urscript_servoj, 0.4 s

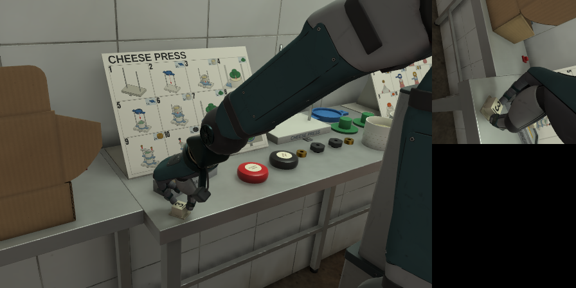R joints 87 -4 136 7 -32, 76 -430 27, -31 -17 -94, 47 -88 0, 12, tips 15 27 125, 15 64 125, 7 44 74. Torso joints 458. Base. Camera 400 103 430, -55 -73 -40, -81 59 5
servoj([1.5215, -0.0764, 2.3676, 0.1215, -0.5571])
rq_move(223)
set_thumb([0.015, 0.027, 0.125])
set_index([0.015, 0.064, 0.125])
set_middle([0.007, 0.044, 0.074])
set_torso([0.458])
set_base([0.000, 0.000, 0.0000])

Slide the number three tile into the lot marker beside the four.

servoj([1.5212, -0.0818, 2.3651, 0.1294, -0.5570])
rq_move(255)
set_thumb([0.016, 0.039, 0.121])
set_index([0.017, 0.051, 0.122])
set_middle([0.007, 0.044, 0.071])
